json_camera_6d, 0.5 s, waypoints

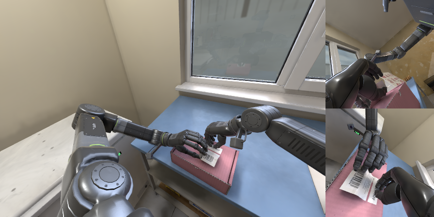R 218 157 490, 14 81 57, -68 -34 65, 4, tips 15 38 123, 21 56 124, 4 58 125, -13 60 122, -27 62 110. L 145 171 430, 85 46 -25, -17 69 70, 30, tips 15 -22 124, 21 -67 125, 4 -67 126, -12 -67 121, -27 -70 110. Base. Head 54 29. Camera 519, -12 -83 -55
{"right": {"position": [0.218, 0.157, 0.490], "rotation": [-0.724, 0.476, -0.500, -0.676, -0.345, 0.651], "gripper": 0.004, "thumb": [0.015, 0.038, 0.123], "index": [0.021, 0.056, 0.124], "middle": [0.004, 0.058, 0.125], "ring": [-0.013, 0.060, 0.122], "little": [-0.027, 0.062, 0.110]}, "left": {"position": [0.145, 0.171, 0.430], "rotation": [-0.499, 0.557, -0.664, -0.165, 0.691, 0.704], "gripper": 0.030, "thumb": [0.015, -0.022, 0.124], "index": [0.021, -0.067, 0.125], "middle": [0.004, -0.067, 0.126], "ring": [-0.012, -0.067, 0.121], "little": [-0.027, -0.070, 0.110]}, "base": [0.000, 0.000, 0.000], "head": [0.941, 0.502]}

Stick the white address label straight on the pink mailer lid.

{"right": {"position": [0.218, 0.157, 0.490], "rotation": [-0.724, 0.475, -0.500, -0.676, -0.344, 0.652], "gripper": 0.015, "thumb": [0.015, 0.031, 0.125], "index": [0.021, 0.062, 0.126], "middle": [0.003, 0.060, 0.126], "ring": [-0.013, 0.060, 0.122], "little": [-0.027, 0.062, 0.110]}, "left": {"position": [0.145, 0.171, 0.430], "rotation": [-0.499, 0.557, -0.664, -0.165, 0.691, 0.704], "gripper": 0.030, "thumb": [0.015, -0.022, 0.124], "index": [0.022, -0.068, 0.125], "middle": [0.004, -0.067, 0.126], "ring": [-0.012, -0.068, 0.122], "little": [-0.027, -0.070, 0.110]}, "base": [0.000, 0.000, 0.000], "head": [0.940, 0.502]}
